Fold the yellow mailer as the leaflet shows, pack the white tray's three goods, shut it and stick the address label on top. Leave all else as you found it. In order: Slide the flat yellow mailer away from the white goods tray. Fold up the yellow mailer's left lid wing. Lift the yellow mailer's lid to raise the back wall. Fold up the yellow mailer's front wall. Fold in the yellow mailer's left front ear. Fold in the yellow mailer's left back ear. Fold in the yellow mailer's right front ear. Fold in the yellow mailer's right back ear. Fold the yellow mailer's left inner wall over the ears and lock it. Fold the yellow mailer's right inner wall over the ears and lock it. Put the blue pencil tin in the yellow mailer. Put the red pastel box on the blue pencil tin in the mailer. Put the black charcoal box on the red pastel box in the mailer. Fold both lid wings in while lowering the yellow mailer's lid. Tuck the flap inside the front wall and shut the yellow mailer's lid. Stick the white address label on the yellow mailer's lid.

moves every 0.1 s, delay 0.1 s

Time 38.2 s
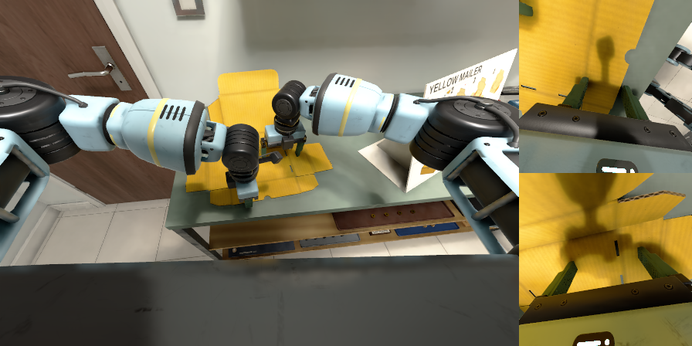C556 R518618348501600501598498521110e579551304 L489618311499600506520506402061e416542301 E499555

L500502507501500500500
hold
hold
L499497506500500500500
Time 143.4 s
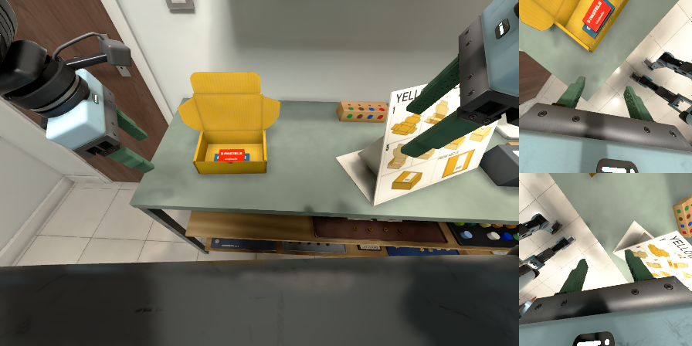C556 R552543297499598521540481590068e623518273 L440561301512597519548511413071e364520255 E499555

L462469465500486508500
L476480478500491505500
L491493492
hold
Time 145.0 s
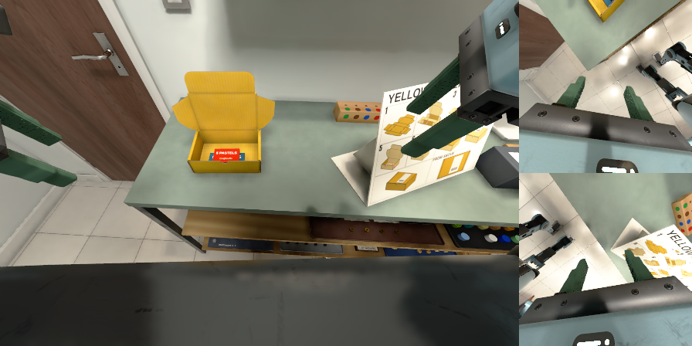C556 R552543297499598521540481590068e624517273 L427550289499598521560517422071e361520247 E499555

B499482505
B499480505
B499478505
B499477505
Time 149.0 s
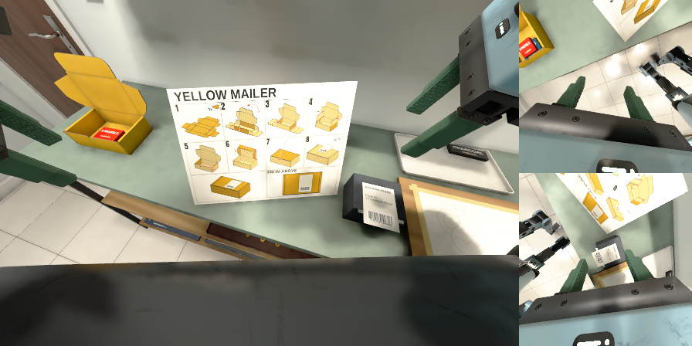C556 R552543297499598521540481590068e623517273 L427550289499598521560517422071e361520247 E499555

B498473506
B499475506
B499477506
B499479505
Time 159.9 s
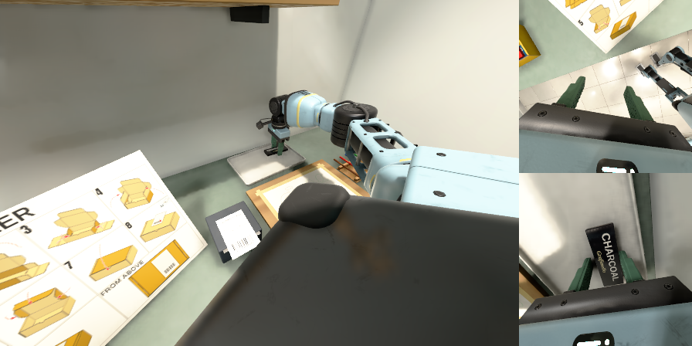C543 R520622419500600499457501590048e558555354 L409555212484598513598517496071e399524134 E449543

hold
R500503501500500500497
hold
R500503502500500501497
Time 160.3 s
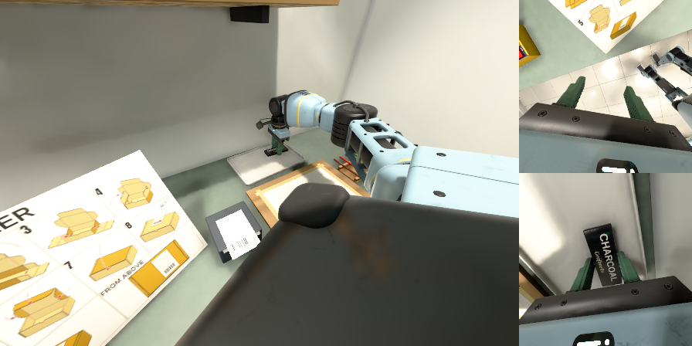C543 R519622419501600500457500590042e559555354 L409555212484598513598517496071e399524134 E449543

R500503501
R500503501501499500497
hold
R500503500500500500497
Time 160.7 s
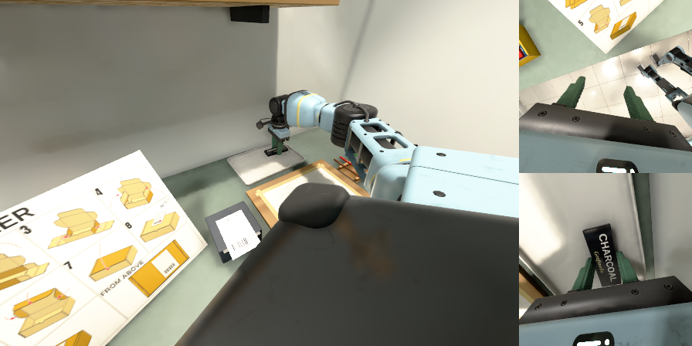C543 R519622419500600500456500590039e559555354 L409555212484598513598517496071e399524134 E449543

hold
R500503501500500500497
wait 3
R501485499
R500468494
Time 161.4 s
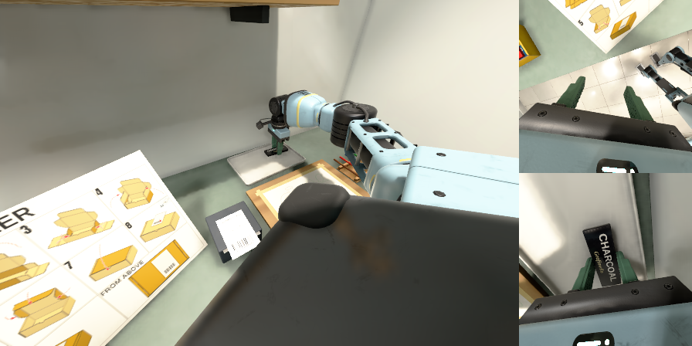C543 R520620419501600499456501590039e559554354 L409555212484598513598517496071e399524133 E449543

R494461481501498501500
R486466465502496501500
R480474453502495501500
R476481447501494502500e525490493
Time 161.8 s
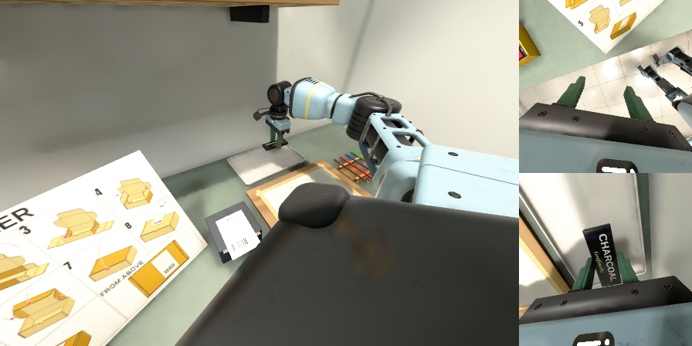C543 R514605405499600502452497588039e571549352 L409555212484598513598517496071e399524133 E449543

R474485444501494502500
R473486442501494501500
R473485442502494501500
R474485443502494501500
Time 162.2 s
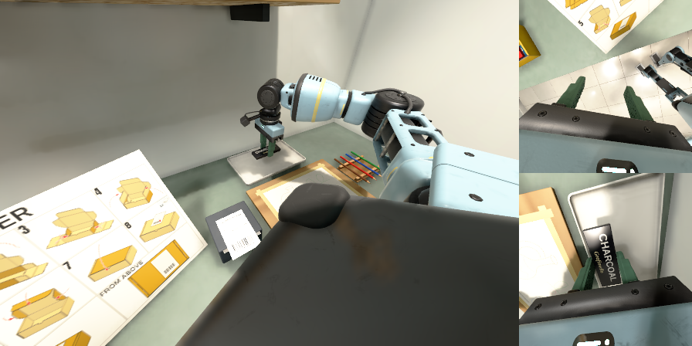C543 R503598381497600506444493583039e577546350 L409554211484598513598517496071e399524133 E449543

R473486443501493501500
R472485442501493502500
R473484442501494502500
R474481443501494501500e475491507
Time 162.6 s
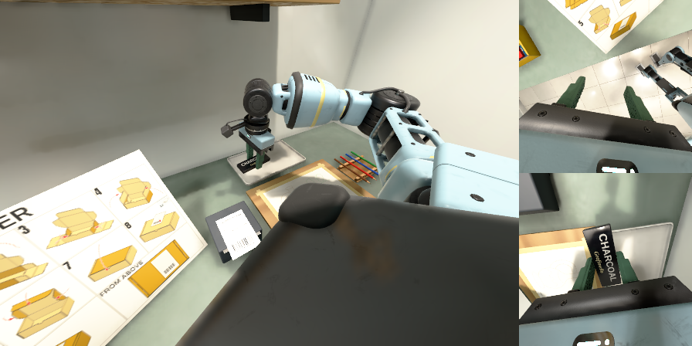C543 R492592357494599509437489577039e572546351 L409554211484598513598517496071e399524133 E449543

R474476445501493501500
R476472448501493502500
R477468449501493502500
R478464451501494502500
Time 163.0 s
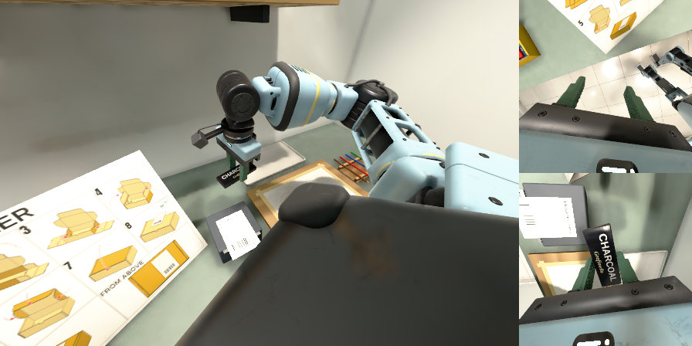C543 R481580334491599511430486570039e558541354 L409555212484598513598517496071e399524133 E449543

R478462452501494501500e456476501
R479462453501494501500e454472497
R479462452501493502500e453471491
R479463453501493502500e454469487
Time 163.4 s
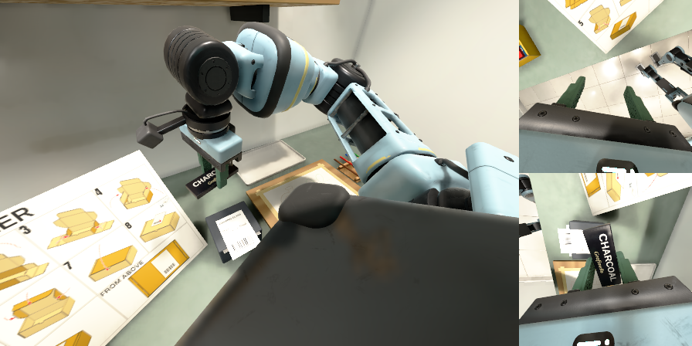C543 R472564313487598512424482563039e538529353 L409555212484598513598517496071e399524133 E449543

R479463453501494502500e455465481
R480463456501494502500e464460478
R488479472501496501500e480473484
R496493491
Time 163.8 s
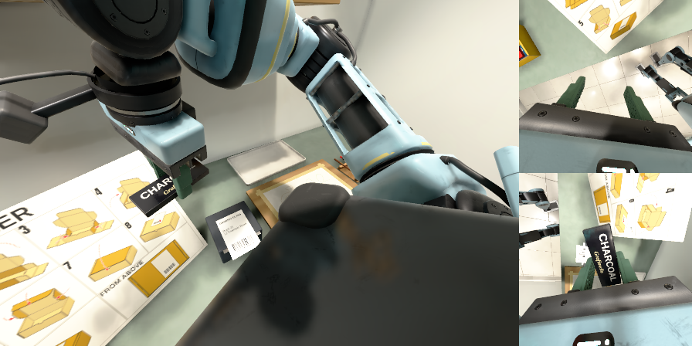C543 R465550296484598514420479556039e523515345 L409555212484598513598517496071e399524134 E449543

hold
hold
hold
hold
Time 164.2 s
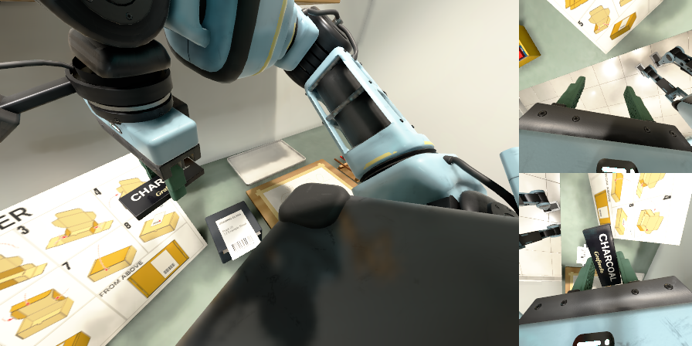C543 R464549296484598513420479556039e523514345 L409554211484598513598517496071e399524133 E449543

hold
B500502500
R500500500 B500503499
B501505498
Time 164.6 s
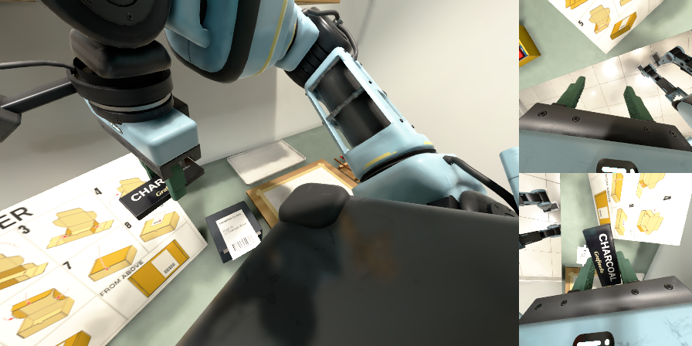C543 R464549296484598513420479556039e523515345 L409554211484598513598517496071e399524133 E449543

B501507498
B501509498
B501510498
B501512497
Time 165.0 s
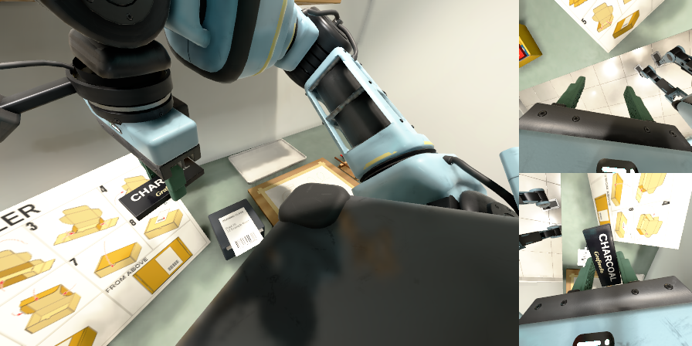C543 R464549296484598513420479556039e523515345 L409554211484598513598517496071e399524133 E449543

B501513497
B501515496
B501517496
B502519496
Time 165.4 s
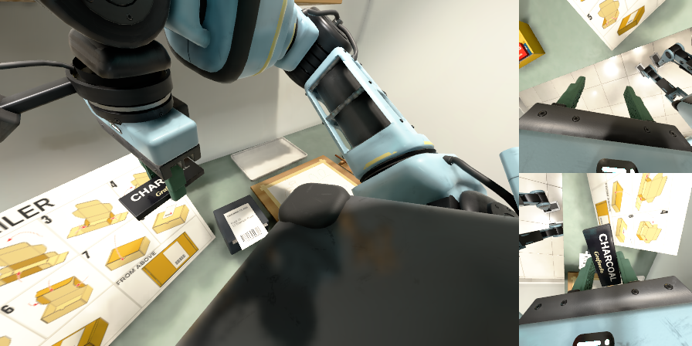C543 R464549296484598513420479556039e523515344 L409554211484598513598517496071e399524133 E449543

B502519495
B502521495
B502523494
B502524494
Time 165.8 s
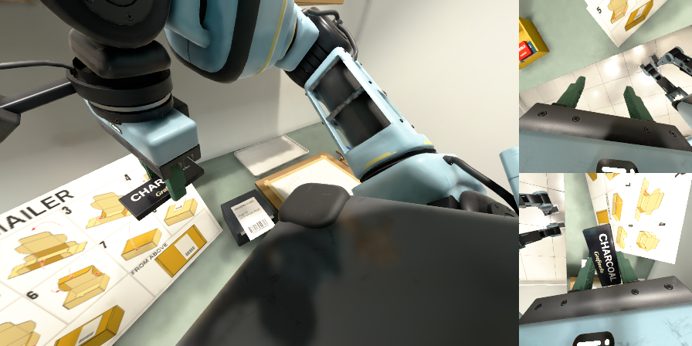C543 R464549296484598513420479556039e523514344 L409554211484598513598517496071e399524133 E449543

B502525494
B502527494
B503529493
B503529493
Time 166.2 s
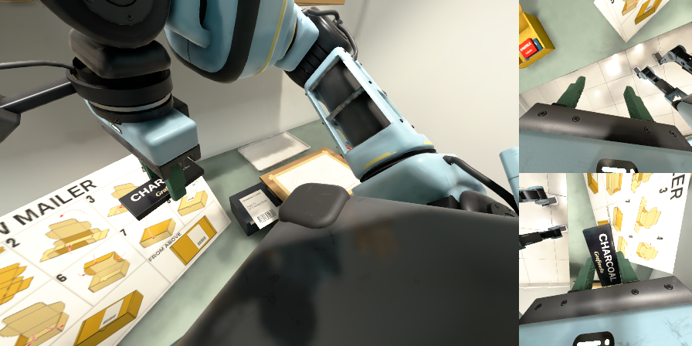C543 R464549296484598513420479556039e523515345 L409554211484598513598517496071e399524133 E449543

B503530492
B503532492
B503533492
B503534492
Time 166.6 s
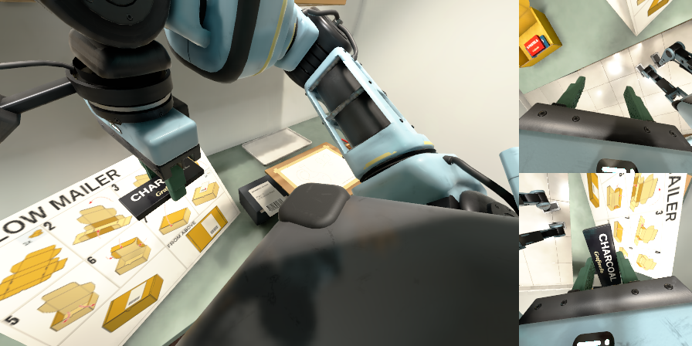C543 R464549296484598513420479556039e523515345 L409554211484598513598517496071e399524133 E449543

B503535491
B504536491
B504536491
B503537491
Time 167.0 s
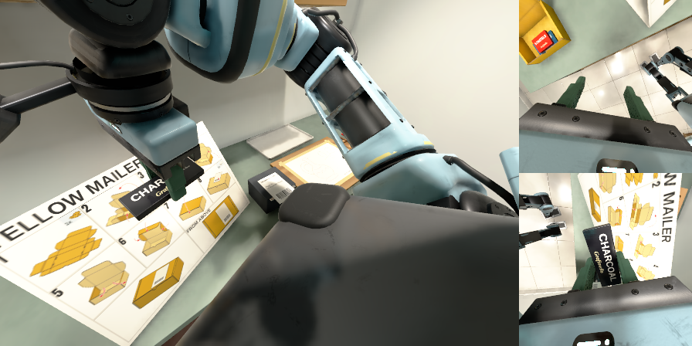C543 R464549296484598513420479556039e523515345 L409554211484598513598517496071e399524133 E449543

B503538491
B504539491
B504539491
B504539490
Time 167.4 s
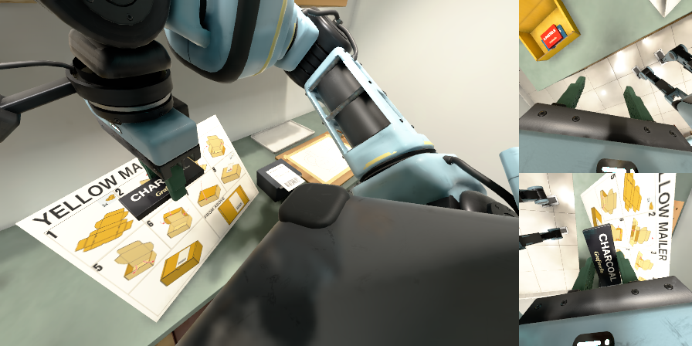C543 R464549296484598513420479556039e523515345 L409554211484598513598517496071e399524133 E449543

B504540490
B504540490
B504541490
B504541490
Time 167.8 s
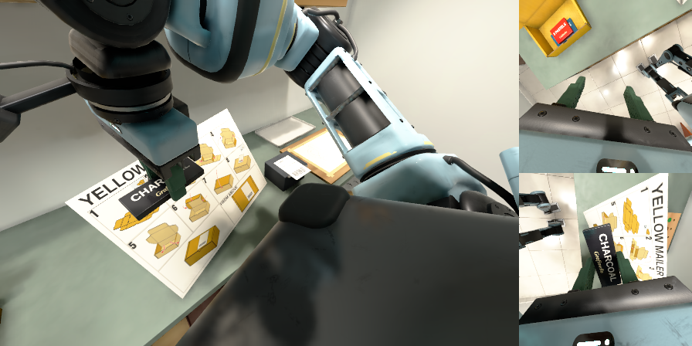C543 R464549296484598513420479556039e523515345 L409554211484598513598517496071e399524133 E449543

B504541490
B504541490
B503541490
B503541490
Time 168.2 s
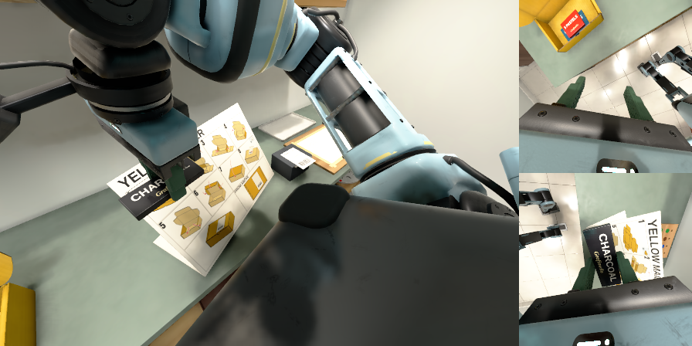C543 R464549296484598513420479556039e523515345 L409554211484598513598517496071e399524133 E449543

B504541490
B504541490
B504540490
B504540490
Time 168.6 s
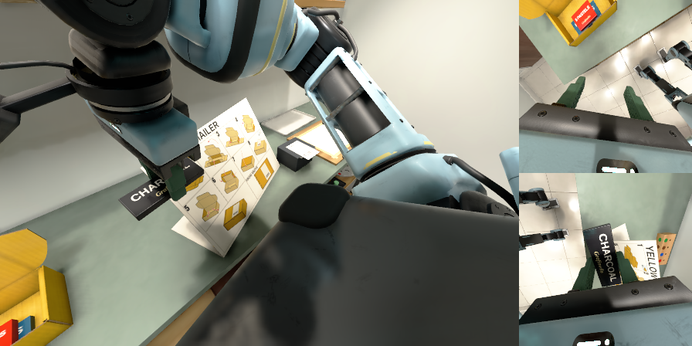C543 R464549296484598513420479556039e523515345 L409554211484598513598517496071e399524133 E449543

B504540490
B504540491
B504539491
B503538491
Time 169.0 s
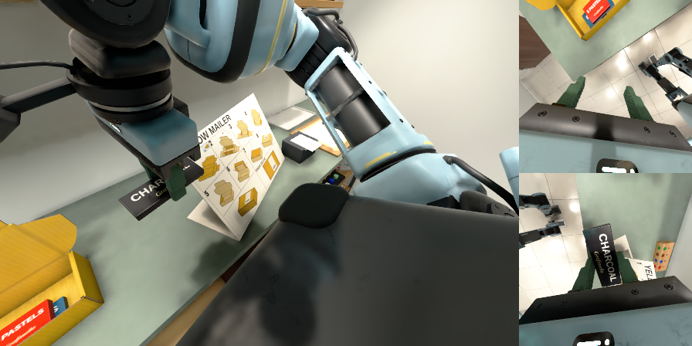C543 R464549296484598513420479556039e523515345 L409554211484598513598517496071e399524133 E449543

B503537491
B504536491
B504535491
B503534491
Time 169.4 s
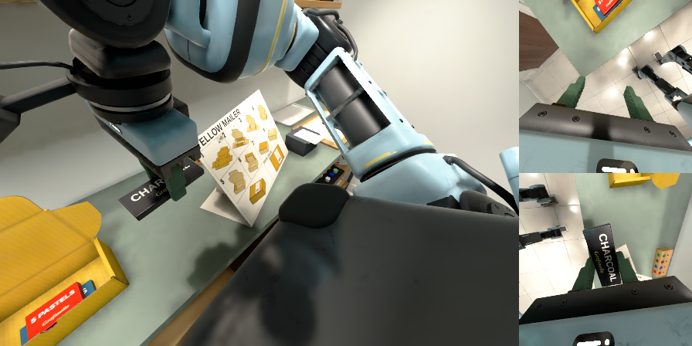C543 R464549296484598513420479556039e523515345 L409554211484598513598517496071e399524133 E449543

B503534492
B503533492
B503532492
B503531492
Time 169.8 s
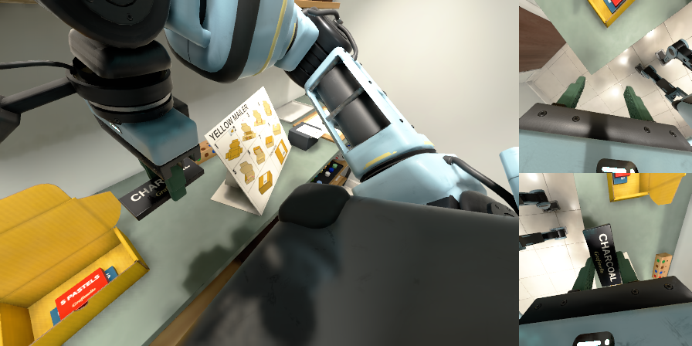C543 R464549296484598513420479556039e523515345 L409554211484598513598517496071e399524133 E449543

B503529493
B502528494
B502526494
B502525494
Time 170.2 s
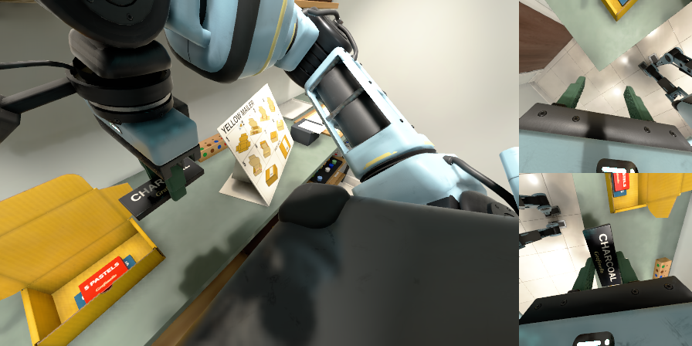C543 R464549296484598513420479556039e523515345 L409554211484598513598517496071e399524133 E449543

B503524494
B502523494
B502521494
B502520495
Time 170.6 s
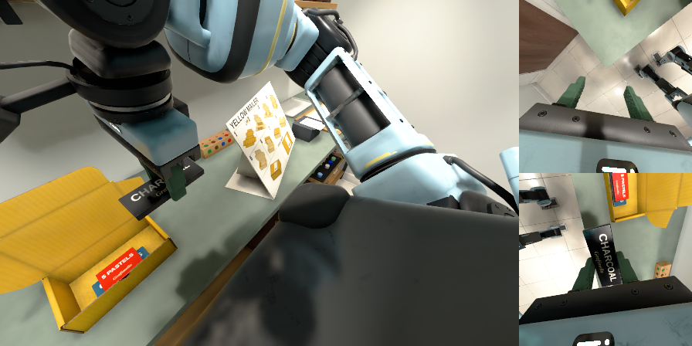C543 R464549296484598513420479556039e523515345 L409554211484598513599517496071e399524133 E449543

B502518496
B501516496
B501515496
B501513497
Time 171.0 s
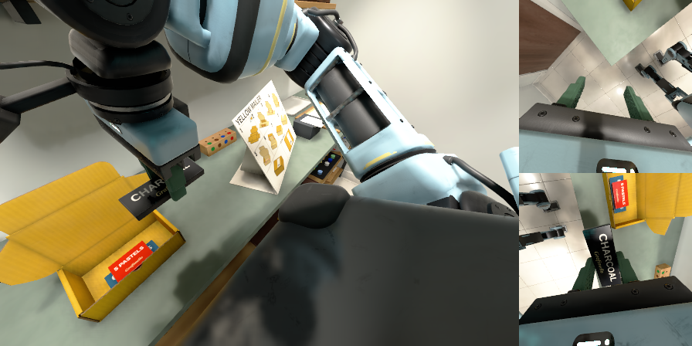C543 R464549296484598513420479556039e523515345 L409554211484598513598517496071e399524133 E449543

B501512497
B501510498
B501508498
B501506498
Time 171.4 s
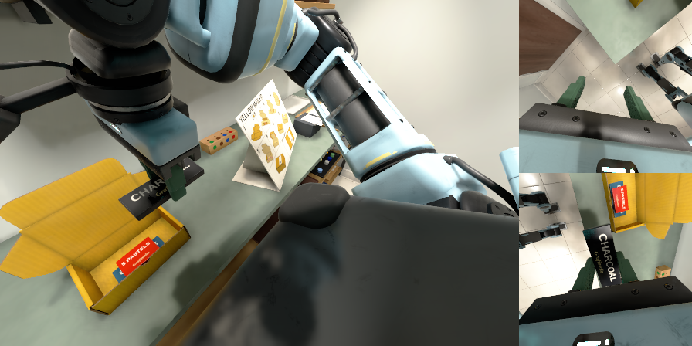C543 R464549296484598513420479556039e523515345 L409554211484598513598517496071e399524133 E449543

B500505499
B500503500
hold
hold
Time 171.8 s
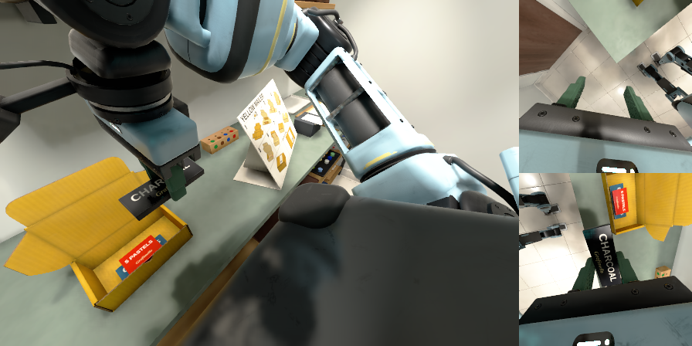C543 R464549296484598513420479556039e523515345 L409554211484598513598517496071e399524134 E449543

hold
hold
hold
E501500
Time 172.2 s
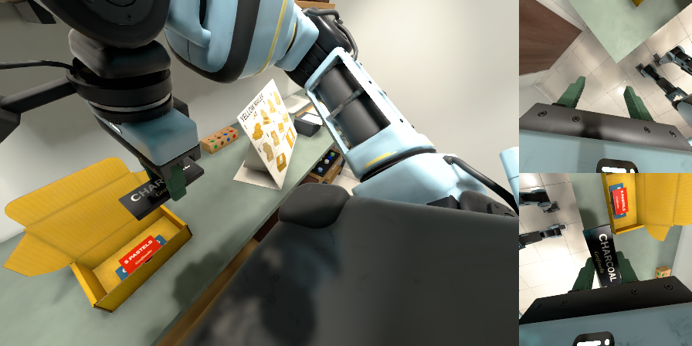C543 R464549296484598513420479556039e523515345 L409554211484598513598517496071e399524133 E449543

E514500
E540499
E575499
E604499
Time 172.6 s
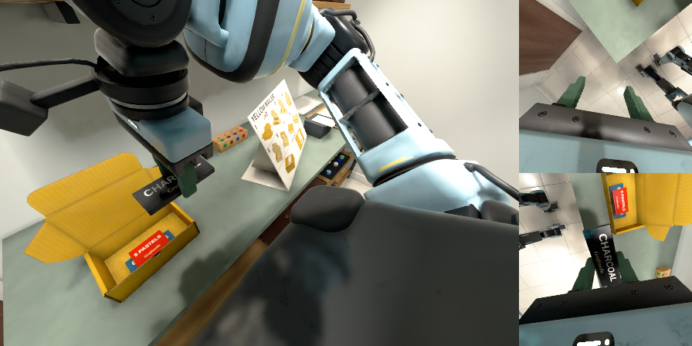C543 R474550300486598515428479567039e539515340 L408554224486598515597517483071e387524148 E457543

E621498
E621498
E604498
E571499
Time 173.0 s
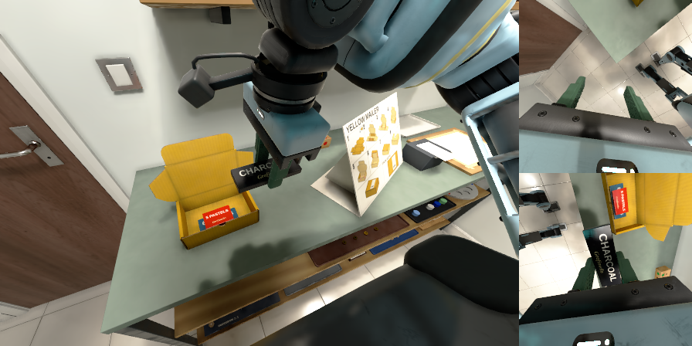C543 R511550303495598520470479593039e587515307 L416555269495598520577517438071e361524212 E486542

hold
hold
hold
hold
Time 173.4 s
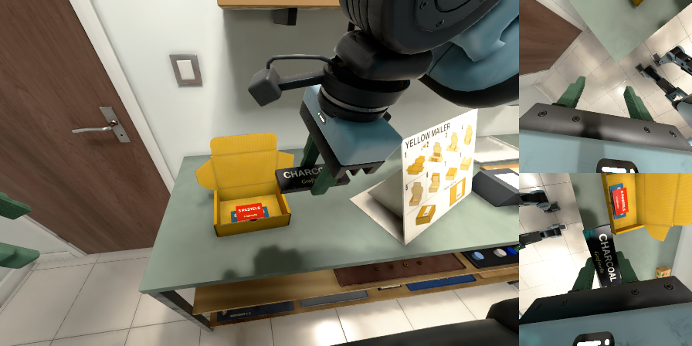C542 R521550301497598521482479596039e597515295 L422555279497598521568517428071e360524231 E493542

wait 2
R498503502
R487518510498500500500
R475534520495500499500
R468542525494500499500
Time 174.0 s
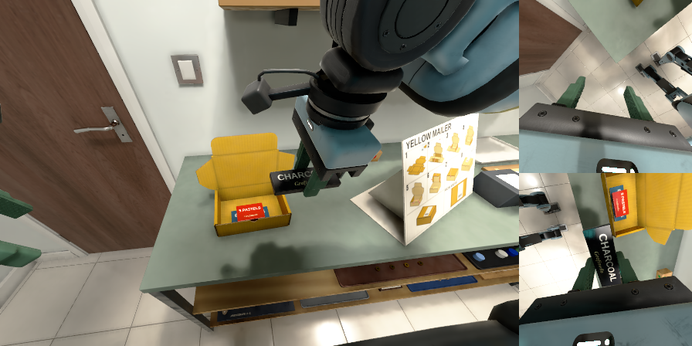C542 R515557305498598517482483597039e591519299 L422554279497598521568517428071e360524231 E493542

R467543526495500500500
R469543525495499500500e471523515
R470542524495499500500e471521512
R472544524495500500500e470524511
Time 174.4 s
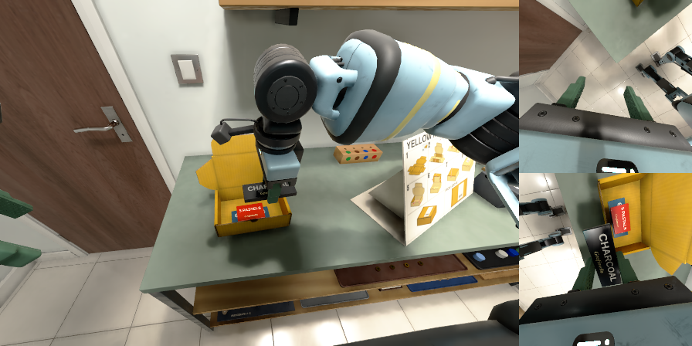C542 R502576316499600509481491598039e579529305 L422555279497598521568517428071e360524231 E493542

R475547523495500499500e473527509
R483551521495500500500e478530507
R491549518495500500500e487528504
R497533511
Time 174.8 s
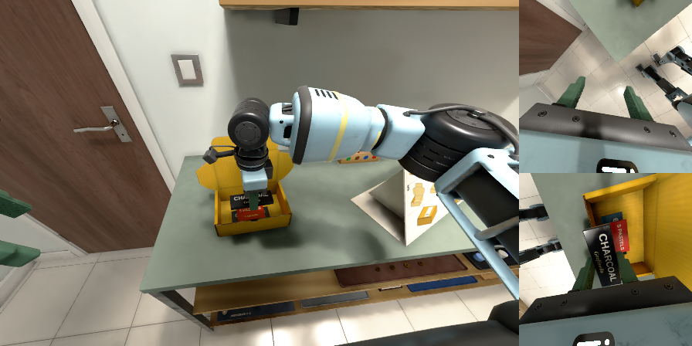C542 R494597325500600500481500598039e569541308 L422554279497598521568517428071e360524231 E493542

R499511504
hold
hold
hold
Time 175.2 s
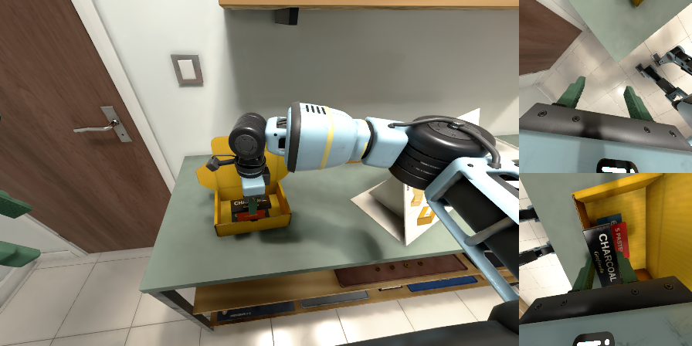C542 R494600326500600500481500598039e569543308 L422554279497598521568517428071e360524231 E493542

hold
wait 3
R499507510
R497515519
R497523516500501500500
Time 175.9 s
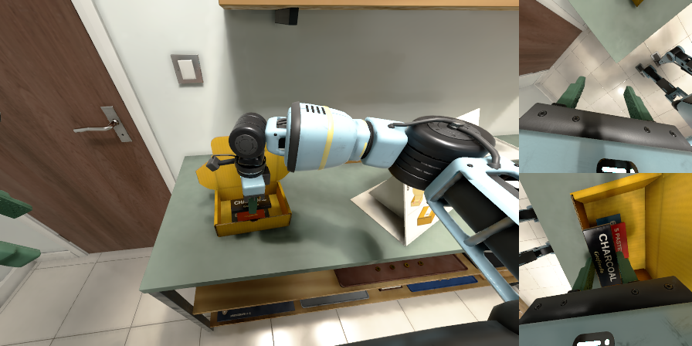C542 R494602329500600500481500598039e567545309 L422554279497598521568517428071e360524231 E493542

R498525509
R499523503
R500518501
R500514500
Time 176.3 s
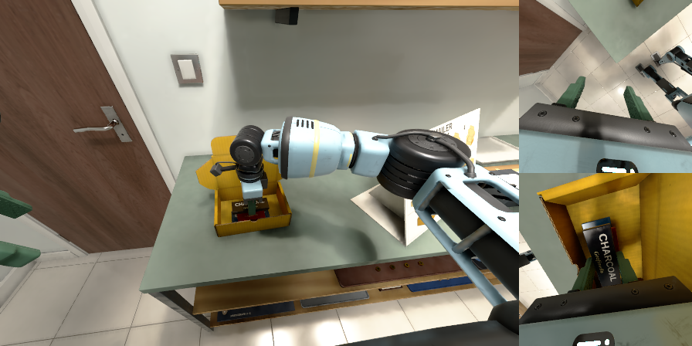C542 R493611332500600500482500598039e566550309 L422554279497598521568517428071e360524231 E493542

R500511500e499502500
R499507500
hold
hold
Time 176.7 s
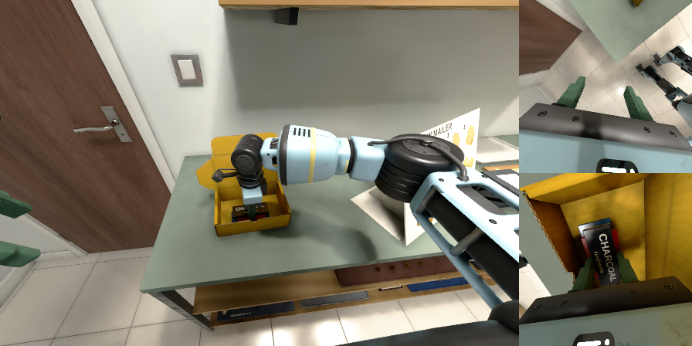C542 R493615332500600500482500598039e565551309 L422554279497598521568517428071e360524231 E493542

hold
R500501500499500500514 L508505506500499499477
R500500500 L516509511499497498500
L519510514499497497500
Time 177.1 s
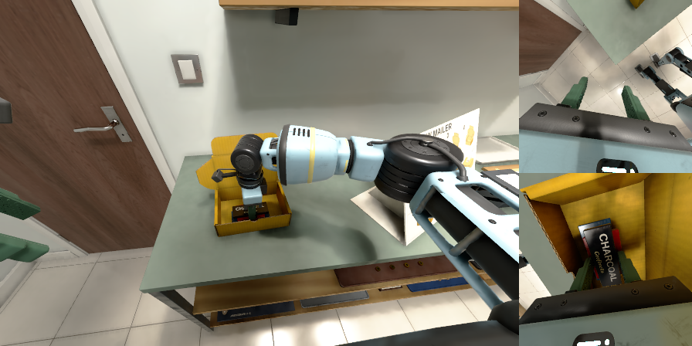C542 R493615332500600500482500598053e565551309 L425556281498598520569516430048e361523234 E493542

R501497500 L519510514499497497500
R501482498 L519510513499497497500
R501467495 L519511513500497497500
R503460485 L519510513500497497500
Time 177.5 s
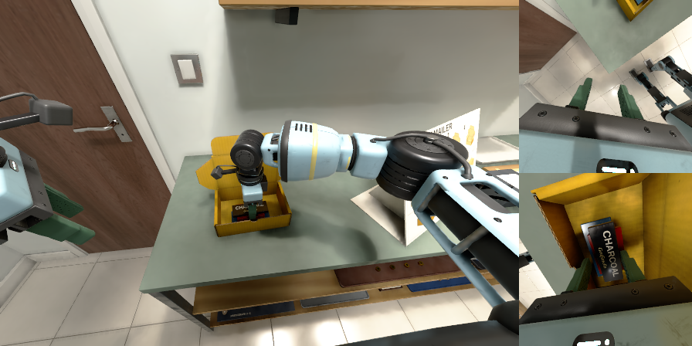C542 R493607331500600500482500598053e567547308 L434561287502598519573512433048e365522243 E493542

R505463474 L519510513499497497500e510495517
R506466466e513479498 L519510513499497497500
R509470464e514480497 L519510513500497497500
R517470467500506501500e524482495 L519511513500497497500
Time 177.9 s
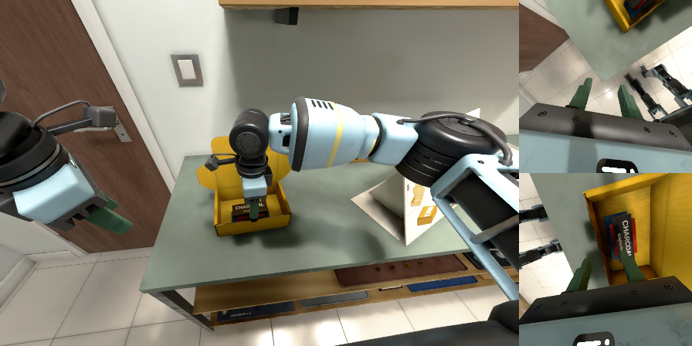C542 R496593318500600500482500598053e572539308 L442565293505598518577508436048e370520251 E493542

R526473475499513503500 L519511513500497498500
R537477490499521506500 L520510513500497497500
R545481505500527507500 L520509514500497497500
R549483512500530507500 L519510514499497497500
